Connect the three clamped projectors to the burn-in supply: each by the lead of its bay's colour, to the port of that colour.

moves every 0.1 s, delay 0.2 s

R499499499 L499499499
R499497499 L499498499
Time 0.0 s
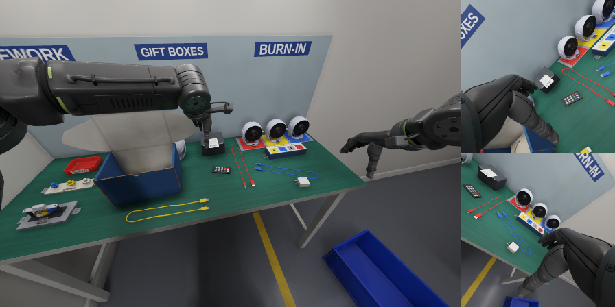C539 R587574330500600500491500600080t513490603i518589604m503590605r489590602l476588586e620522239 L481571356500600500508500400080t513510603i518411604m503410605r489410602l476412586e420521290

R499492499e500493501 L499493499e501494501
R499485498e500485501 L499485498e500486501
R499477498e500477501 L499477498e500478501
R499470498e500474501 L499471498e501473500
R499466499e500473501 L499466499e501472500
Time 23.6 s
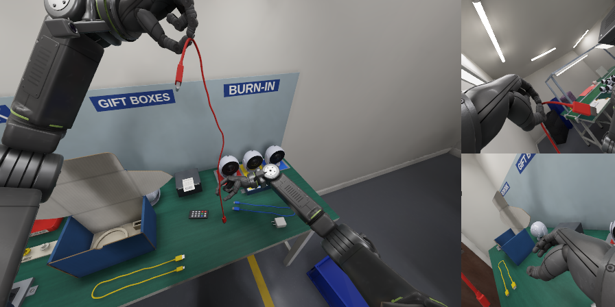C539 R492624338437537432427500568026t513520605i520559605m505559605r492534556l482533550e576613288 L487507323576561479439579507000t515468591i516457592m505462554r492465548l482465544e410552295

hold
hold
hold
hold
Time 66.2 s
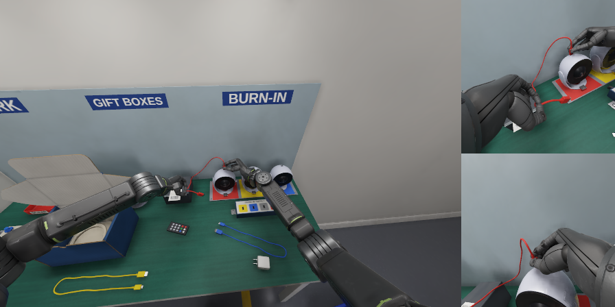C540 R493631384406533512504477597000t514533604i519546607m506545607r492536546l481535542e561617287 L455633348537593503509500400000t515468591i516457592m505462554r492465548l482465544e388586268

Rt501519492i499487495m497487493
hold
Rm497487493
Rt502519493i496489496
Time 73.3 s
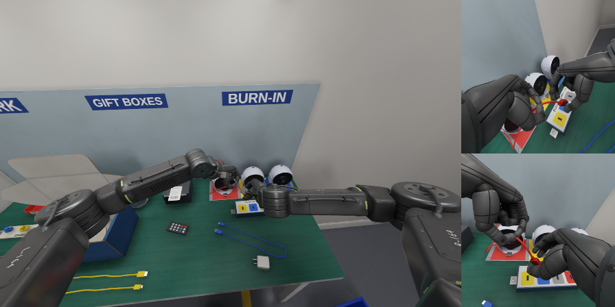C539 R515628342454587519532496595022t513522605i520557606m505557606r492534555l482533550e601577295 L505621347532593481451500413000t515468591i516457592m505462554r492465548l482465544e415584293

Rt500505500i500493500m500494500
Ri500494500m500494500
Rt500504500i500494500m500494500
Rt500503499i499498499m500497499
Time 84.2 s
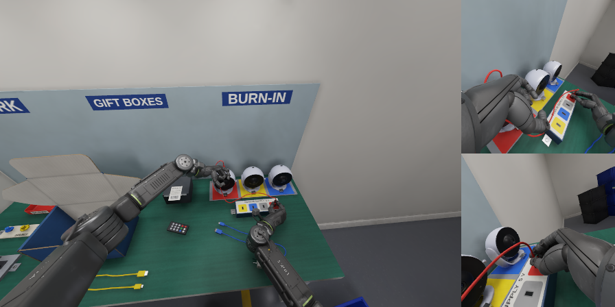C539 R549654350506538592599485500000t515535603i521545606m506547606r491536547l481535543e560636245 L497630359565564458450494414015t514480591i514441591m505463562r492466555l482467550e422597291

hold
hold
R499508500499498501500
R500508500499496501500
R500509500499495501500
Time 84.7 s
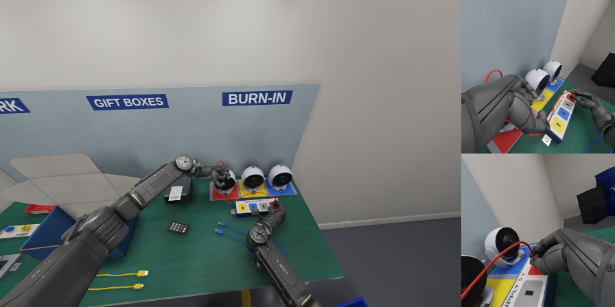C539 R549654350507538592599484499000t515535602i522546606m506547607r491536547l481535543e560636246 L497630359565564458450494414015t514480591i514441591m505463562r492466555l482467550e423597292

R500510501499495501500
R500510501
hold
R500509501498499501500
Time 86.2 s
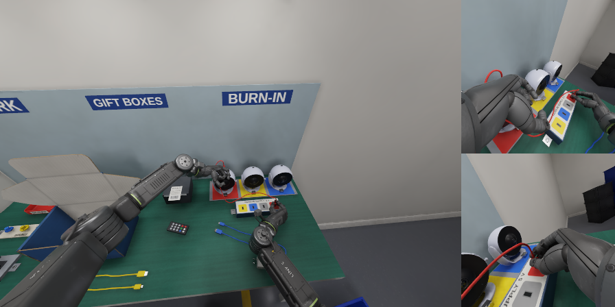C539 R549653349501539592599485506000t514533604i520545606m506547606r491536546l481535543e563635243 L497630359565564458450494414015t514480591i514441591m505463562r492466555l482467550e422597291

Rt502519492i497488495
Ri497489496m498488494r500500501
Rt502518493
Ri496490496
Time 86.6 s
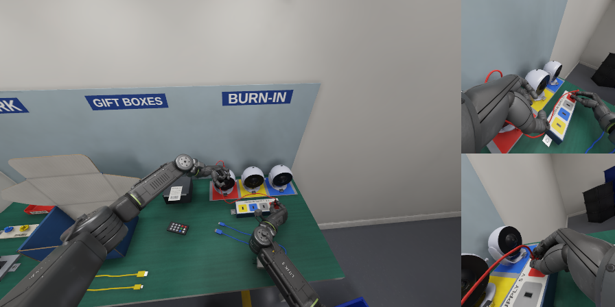C539 R549653349501539592599485506001t512532604i520545606m504546606r491536546l481535543e563635243 L497630359565564458450494414015t514480591i514441591m505463562r492466555l482467550e422597291

hold
Rt502512495i498495497m499493496r500499501l501500501
Rt501500498i500505499m500503498r500499504l501499503
Rt500490500i501513500m500511499r500499505l501498505
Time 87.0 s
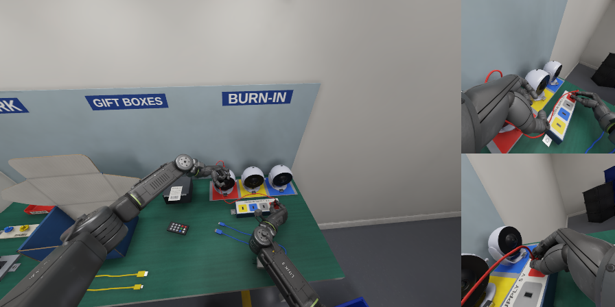C539 R549653349500539592599485506001t512531605i521544606m505546606r491536547l481535543e563635243 L497630359565564458450494414015t514480591i514441591m505463562r492466555l482467550e422597291

Rt500488501i499514500m501512499r500499504
Rt500488501i499511500m500510500
Rt500494500i499504500m500504500r500500502l500500501
Rt500499500r500500502l500500501
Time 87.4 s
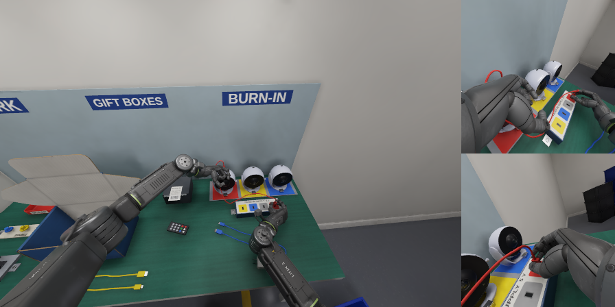C539 R549653349501539592599485506016t512525604i521554606m505555605r492535552l482533547e563635243 L497630359565564458450494414015t514480591i514441591m505463562r492466555l482467550e422597291

Rl500500501
Rr500500502l500500501
Rl501500501
Rl501500501
R500499498r500499501
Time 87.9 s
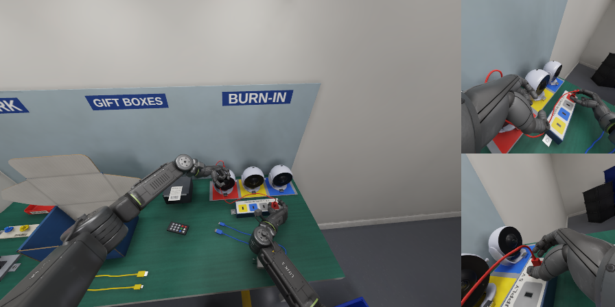C539 R549653349501539592599485506025t512520605i520558606m505559605r492534555l482533549e563635243 L497630359565564458450494414015t514480591i514441591m505463562r492466555l482467550e422597291

R500498490l500500501
R500495481
R500486472
R500476468
R500465468e498499469
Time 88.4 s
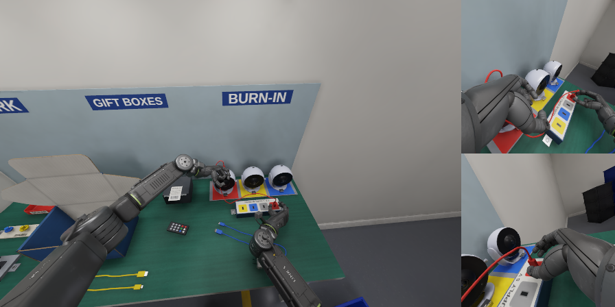C539 R549652345500539592599485506025t512520605i520558606m505559605r492534556l482533550e564635240 L497630359565564458450494414015t514480591i514441591m505463562r492466555l482467550e422597290

R500458470e495499470
R500457473e487499471
R500461478e485499476
R500473486e488499484
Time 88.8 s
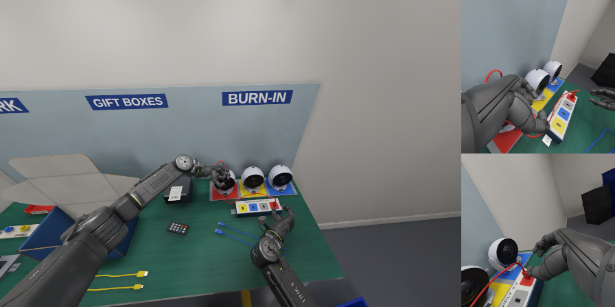C539 R549640335500539592599486506025t512520605i520558606m505559605r492534556l482533550e564635230 L497630359565564458450494414015t514480591i514441591m505463562r492466555l482467550e422597291

R500485493e493499493
Re497500498
hold
hold
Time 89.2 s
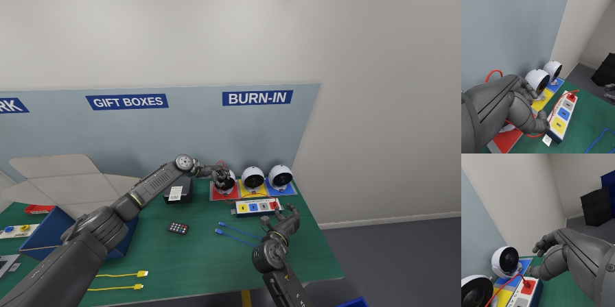C539 R549632331500539592599486506025t512520605i520558606m505559605r492534556l482533550e561635224 L497630359565564458450494414015t514480591i514441591m505463562r492466555l482467550e422597291

hold
L488501490501499503500t500495500i500505500
L476503480502496506500
L462505468503494510500e447494474
L454507460503492512500i500502500
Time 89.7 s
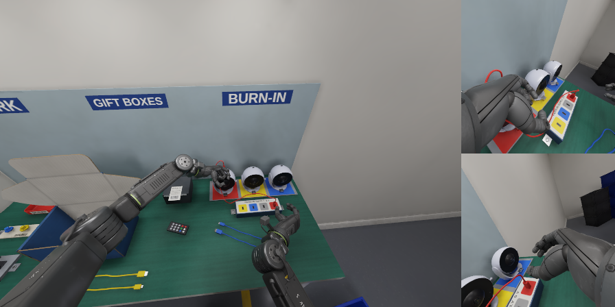C539 R549632330501539592599485506025t512520605i520558606m505559605r492534556l482533550e560634224 L496630358564564458450494413014t514479591i514442591m505463562r492466555l482467550e421597290

L449507456504492514500t500501499i500502499
L447508455504492514500t501499499i501504499m500500498r500500498l500500498
L447508455504492514500t501500500i500500501m500500501r500500501l500500501
R501500499 L448509455504491514500t500499500i500502500m499500500r499500500l500500499
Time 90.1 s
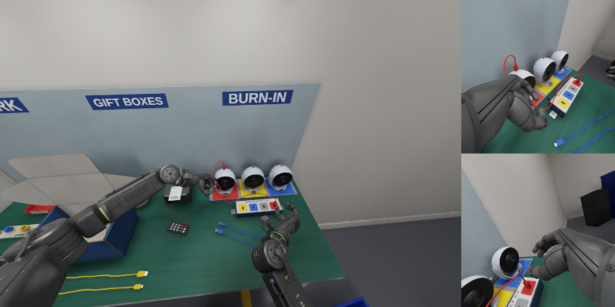C539 R549632331501539592599485506025t512520605i520558606m505559605r492534556l482533550e561635224 L482633347558574467459491409008t514475590i515446591m505463562r492466555l482467550e402594280

L448508455504491515500i500499501m500500501r500500501l500500501
L448509455503491515500i500499500
L448508455503491515500
L448509455504491515500
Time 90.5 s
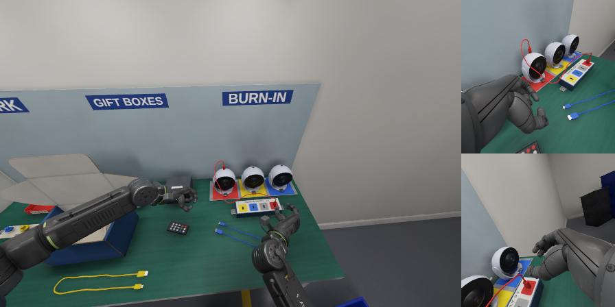C539 R549632331501539592599485506025t512520605i520558606m505559605r492534556l482533550e561635224 L463636332548584477471491405006t515475590i515448592m505463562r491466555l482467549e386588264

L447509455504492515500
L447509455504492515500
L448509456504491515500
L448509456504491515500
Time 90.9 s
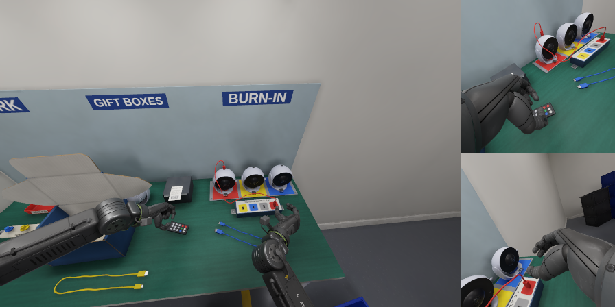C539 R549632331501539592599485506025t512520605i520558606m505559605r492534556l482533550e561635224 L445640318535593486483491402007t514475590i515447592m505463562r492466555l482467550e376579247

L449509456504491515500
L449509456503491515500
L451511457503491514500
L454513460503492514500
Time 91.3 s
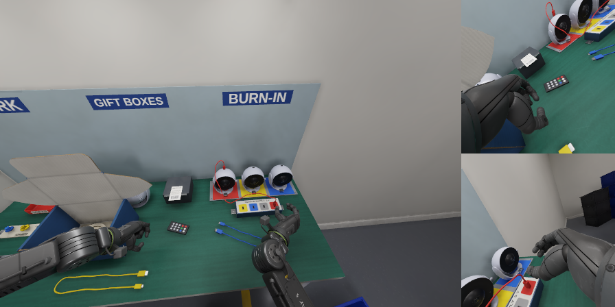C539 R549632331501539592599485506025t512520605i520558606m505559605r492534556l482533550e561635224 L426643303520598494495495400007t514475590i515446592m505463562r492466555l482467550e372567231

L462519467503494511500
L472524475502496509500
L484529485
L493529493501499503500
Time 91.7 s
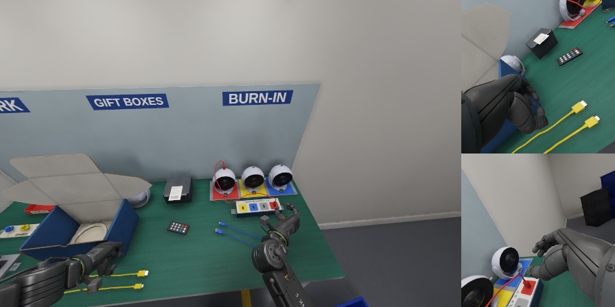C539 R549632331501539592599485506025t512520605i520558606m505559605r492534556l482533550e561635225 L410648290505600499506498400007t514475590i515446592m505463562r492466555l482467550e372556223

L499521497
L501511499
hold
hold
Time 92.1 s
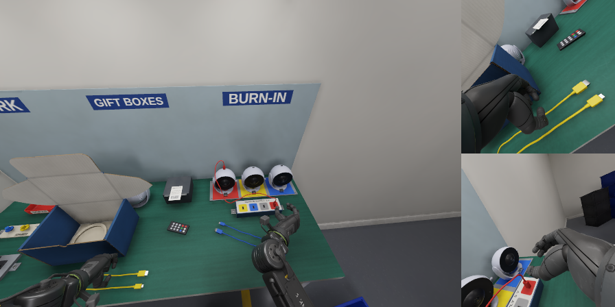C539 R549632331501539592599485506025t512520605i520558606m505559605r492534556l482533550e561635224 L405658286500600500508500400007t514475590i515446592m505463562r492466555l482467550e372560224

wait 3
L502499500
L502498500
hold
L501499500
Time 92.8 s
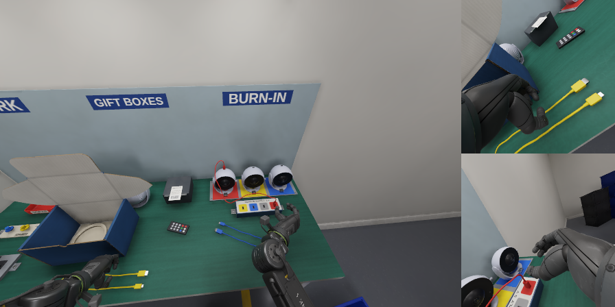C539 R549632331501539592599485506025t512520605i520558606m505559605r492534556l482533550e561635224 L405659287500600500508500400007t514475590i515446592m505463562r492466555l482467550e372561224

hold
hold
L503509501500498500500
L504518502500497500500
L504522502
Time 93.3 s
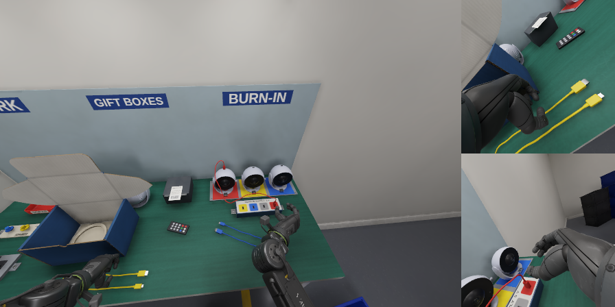C539 R549632331501539592599485506025t512520605i520558606m505559605r492534556l482533550e561635224 L405659287500600500508500400007t514475590i515446592m505463562r492466555l482467550e372561224

L503520501500498500500
L502517500
R502500499 L502515499
L501510499
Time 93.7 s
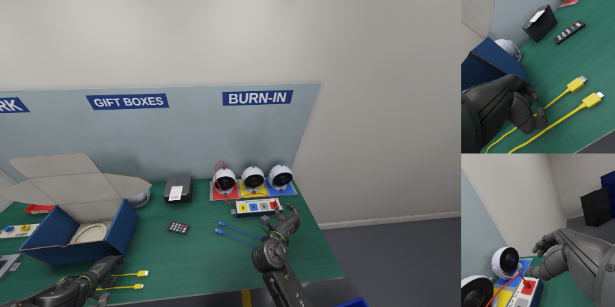C539 R549632331501539592599485506025t512520605i520558606m505559605r492534556l482533550e561635224 L406665288500600500510500401007t514475590i515446592m505463562r492466555l482467550e372567227

hold
hold
hold
L501500499
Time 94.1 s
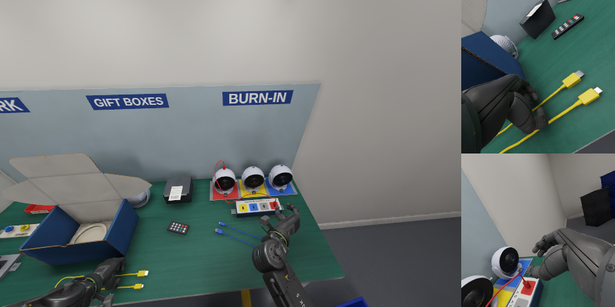C539 R549632331501539592599485506025t512520605i520558606m505559605r492534556l482533550e561635224 L407669288500600500511500401007t514475590i515447592m505463562r492466555l482467550e372570228

L501501499
hold
hold
Li499500501
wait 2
Lt500496501i500504501
hold
Lt500496500i500504500
Lt500497500i500505501
hold
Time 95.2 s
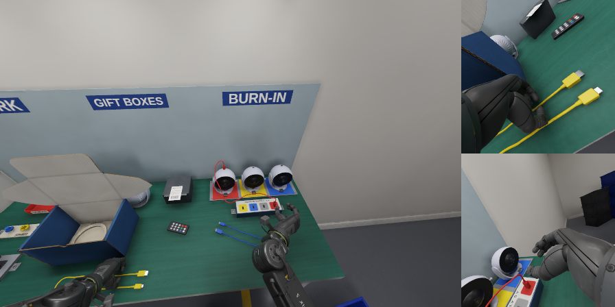C539 R549632331501539592599485506025t512520605i520558606m505559605r492534556l482533550e561635224 L406669288500600500511500401003t514472591i515449591m506463562r492466555l482467550e372570229

Lt500498500i500504501
Lt500497500i500505500
Lt500496500
Lt500496500i500503500
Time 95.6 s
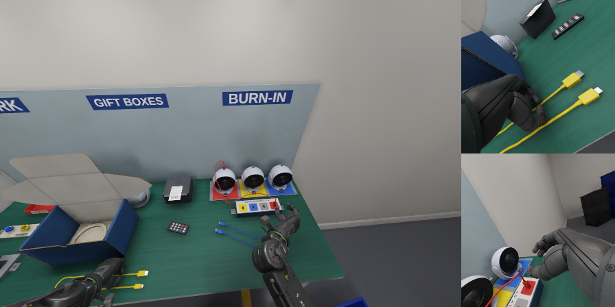C539 R549632331501539592599485506025t512520605i520558606m505559605r492534556l482533550e561635224 L406669288500600500511500401000t514469591i516454592m506463562r492466555l482467550e372570229

Lt500496500i501504499
Lt500495500
Lt500499499i500501500
Lt500497498i500504498r500500499
Lt501495497i501505497m500500497r500500497l500500498
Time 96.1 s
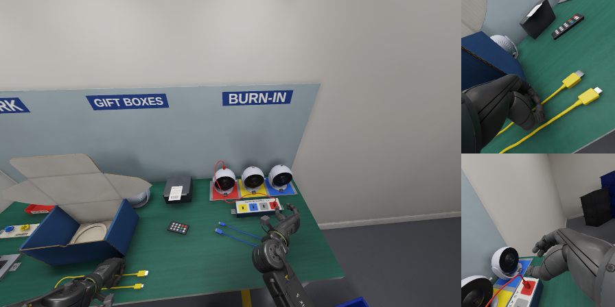C539 R549632331501539592599485506025t512520605i520558606m505559605r492534556l482533550e561635225 L406669288500600500511500401000t514467592i516456592m506463562r492466555l482467550e372570229

hold
Ll501500498
Lm500500497r500500498l501500498
Lr500500498
Lm500500497r500500498l500500498
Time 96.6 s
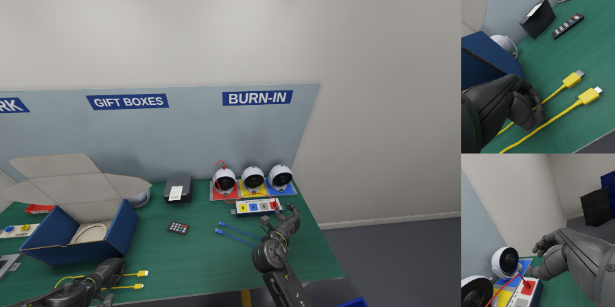C539 R549632331501539592599485506025t512520605i520558606m505559605r492534556l482533550e561635225 L406669288500600500511500401000t515467591i517456592m506463559r492466553l482467548e372570229

Lm500500497r500500498l500500498
R501500500500499500500
R499501501499497500500 L501497499m500499498r500499498l500499499
R497501502498495500500 L501491499
R494503504497491501500 L501480500i500505497l500499499
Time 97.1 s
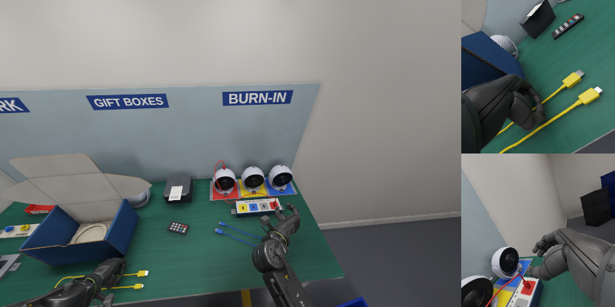C539 R549632331500539592599485506025t512520605i520558606m505559605r492534556l482533550e561635225 L406669288500600500511500401000t515467591i517456592m506463555r492466550l482467545e372570229

R492503505496489501500 L502470501r499499499
R491504506495487501500 L505462503501501499500
R491504506494486501500 L510459508502503497500
R490505507494485501500 L520458518504506494500
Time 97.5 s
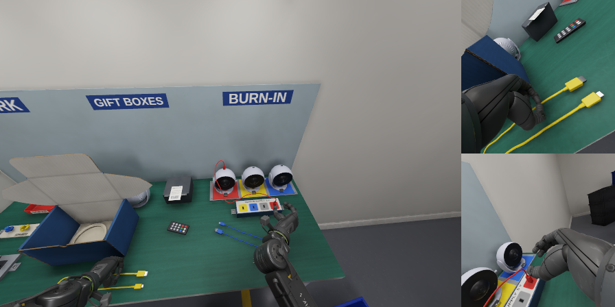C539 R547633332492542591598486515025t512520605i520558606m505559605r492534556l482533550e563634225 L407664288500600500511500401000t515467591i516456592m506462554r492465549l482466544e372566227

R490505507494485501500 L529458529506510492500
R490505507494485501500 L537458536507512490500
R490504507494485501500e522496512 L540459540508513489500
R490503506494485501500 L541459541509513488500
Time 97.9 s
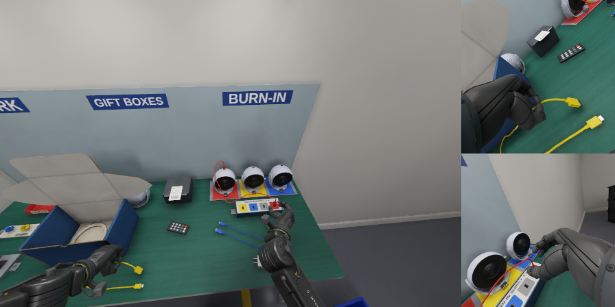C539 R543635335477548585594488532025t512520605i520558606m505559605r492534556l482533550e568634227 L412650293506600504505503400000t514467591i516456592m506462554r491465548l482466544e372560225

R489503506494485502500 L541459540509513487500
R490502505495485502500 L541457538510513487500
R490501504495484502500 L540455536511513488500
R490499503496484501500 L539452534512513489500
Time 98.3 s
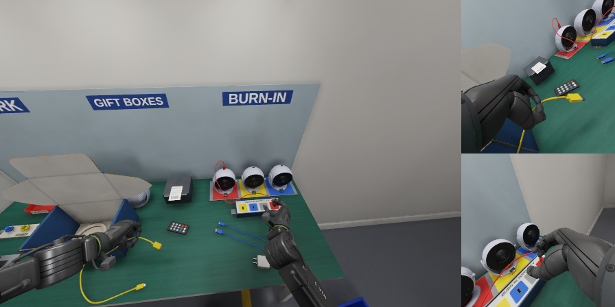C539 R538637337463553576587492548025t512520605i520558606m505559605r492534556l482533550e575633230 L426636307520597511491513401000t514467591i516456592m506462554r491465548l482466544e372563228

R490498503496484501500 L538449532512513489500e502509522
R490498502496484501500 L536447529513512489500e503507522
R490497501496484502500 L535445527514512489500e503504523
R490496500497484502500 L534444524515512489500
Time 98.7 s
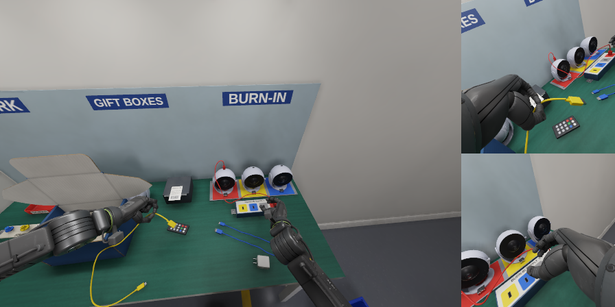C539 R534637338449556565577496564025t512520605i520558606m505559605r492534556l482533550e582630235 L439621320535592519479527406000t514467591i516456592m506462554r491465548l482466544e372567234

R490494499498484502500 L533442522515512490500
R490493498498484502500 L532441519515511490500
R490492498498484502500 L531439516516511490500
R490490497499484503500e524482517 L530439514517510490500
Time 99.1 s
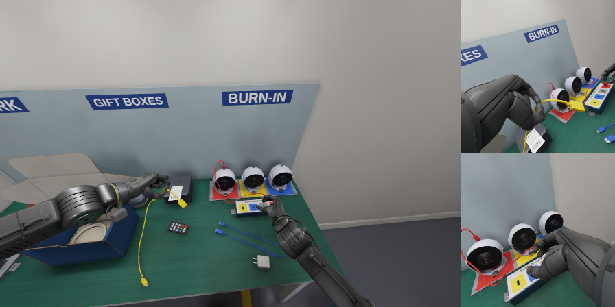C539 R530636338437558552564500577025t512520605i520558606m505559605r492534556l482533550e590627240 L451601329549583527470545416000t514467591i516456592m506462554r491465548l482466544e373568242

R491489496499485503500e524480517 L529437512517510490500
R491488496500485503500 L528437510518510490500
R492487495500484503500 L527436508518510490500
R492485495500484503500 L526436505519509490500
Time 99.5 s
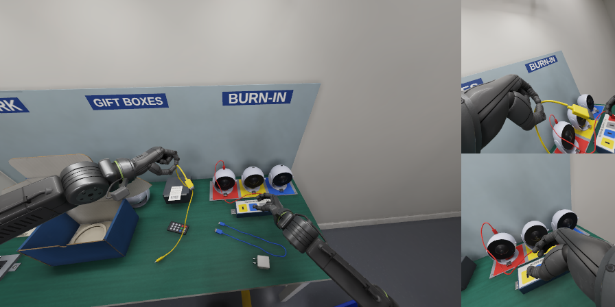C539 R526633337427557538548503587025t512520605i520558606m505559605r492534556l482533550e598621245 L462580335561571535466563430000t514467591i516456592m506462554r491465548l482466544e375568250

R493483495501484504500 L526436501520509489500
R493481494501484505500 L526436498520508489500
R494479493502485505500e515481511 L525436494521508489500e513505526
R495477492502485505500e521471516 L523436491521507489500e516513527
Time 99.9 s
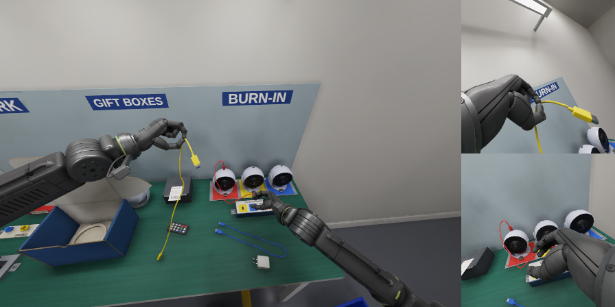C539 R522628335419554524531505595025t512520605i520558606m505559605r492534556l482533550e605614251 L471558337573555541467580450000t514467591i516456592m506462554r491465548l482466544e378566259

R495476492502485506500 L521438487521507488500
R496474492502485506500 L520439484521506488500
R497473491502485507500 L519440482521505488500
R498473491503486506500 L518440481522505488500e530518534
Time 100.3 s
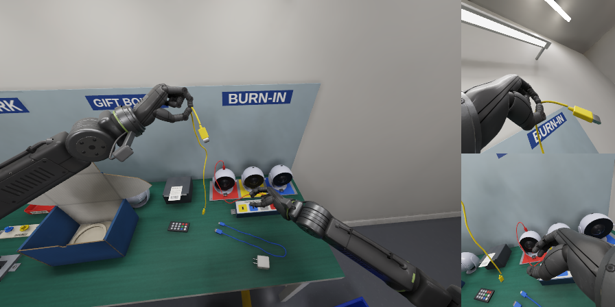C539 R520621332413549510514504599025t512520605i520558606m505559605r492534556l482533550e612605256 L480536335582535545475593473000t514467591i516456592m506462554r491465548l482466544e383568268

R498475491503487506500 L518442480521505488500e538524538
R498479493503490505500 L515450483518504489500e541525536
R499484495502492504500 L512460487514503491500e537519530
R499490496 L507475491509502494500e526513519
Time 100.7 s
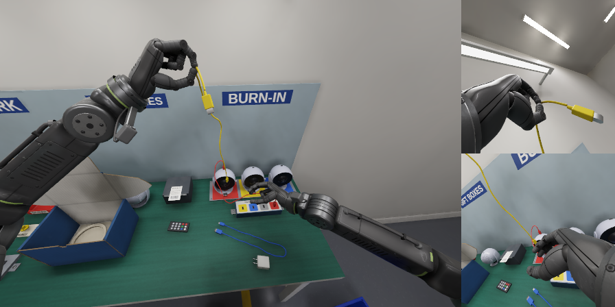C539 R519612329410542497497501600025t512520605i520558606m505559605r492534556l482533550e618594260 L486514330588513545486599499000t515467591i516456592m506462554r491465548l482466544e391573279

Le515508510
hold
R499499498
L500499498
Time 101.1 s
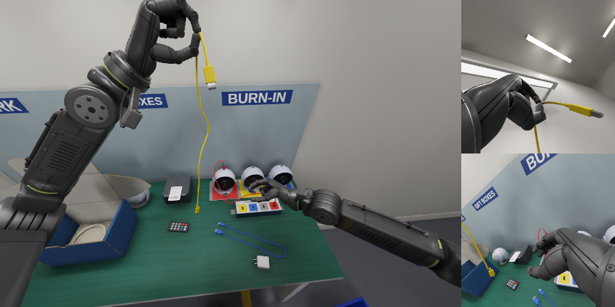C539 R518608327409539491490500600025t512520605i520558606m505559605r492534556l482533550e620588262 L489504327590500543494599512000t515467591i516456592m506462554r491465548l482466544e400578286

hold
hold
hold
hold
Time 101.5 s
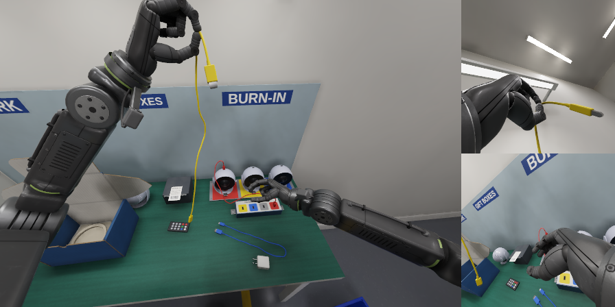C539 R518608327409539491490500599025t512520605i520558606m505559605r492534556l482533550e620588262 L489504327590499543495599512000t515467591i516456592m506462554r491465548l482466544e401578286

hold
hold
R499499499 L500499497
R498499498 L500500496
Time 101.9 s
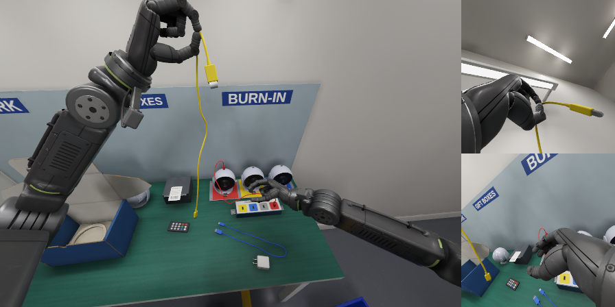C539 R518608327409539491490500599025t512520605i520558606m505559605r492534556l482533550e620588262 L489504327590499543495599512000t515467591i516456592m506462554r491465548l482466544e401578286

hold
hold
hold
hold
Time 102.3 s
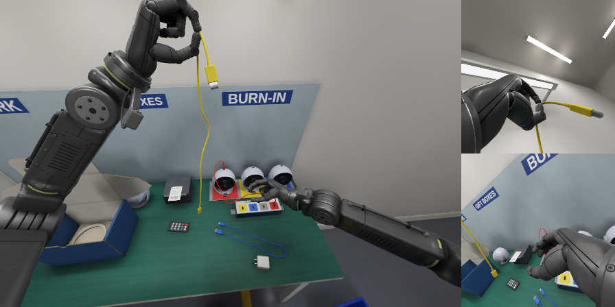C539 R518608327409539491490500599025t512520605i520558606m505559605r492534556l482533550e620588262 L489504326590499543495599512000t515467591i516456592m506462554r491465548l482466544e400577286

hold
hold
hold
hold
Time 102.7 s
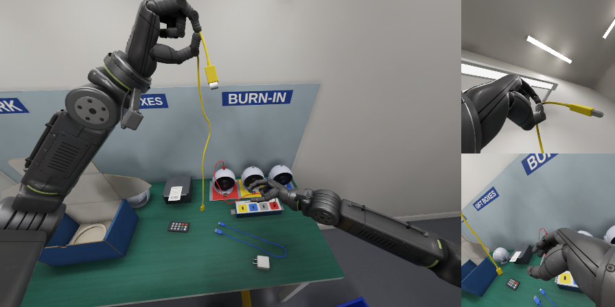C539 R518608327409539491490500599025t512520605i520558606m505559605r492534556l482533550e620588262 L489504326590500543495599512000t515467591i516456592m506462554r491465548l482466544e400577286

hold
hold
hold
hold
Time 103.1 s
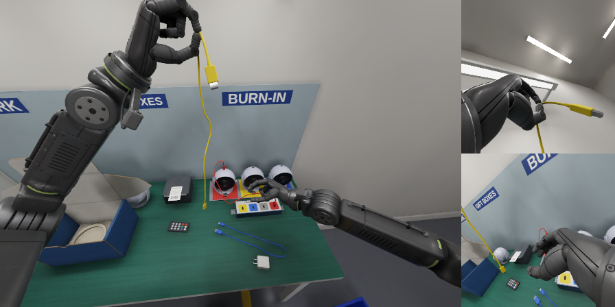C539 R518608327409539491490500599025t512520605i520558606m505559605r492534556l482533550e620588262 L489504326590499543495599512000t515467591i516456592m506462554r491465548l482466544e400577286

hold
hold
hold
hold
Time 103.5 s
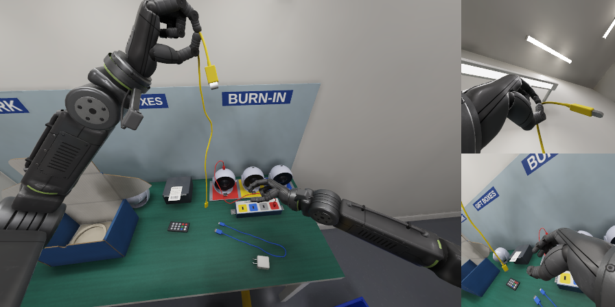C539 R518608327409539491490500599025t512520605i520558606m505559605r492534556l482533550e620588262 L489504326590499543495599512000t515467591i516456592m506462554r491465548l482466544e400577286

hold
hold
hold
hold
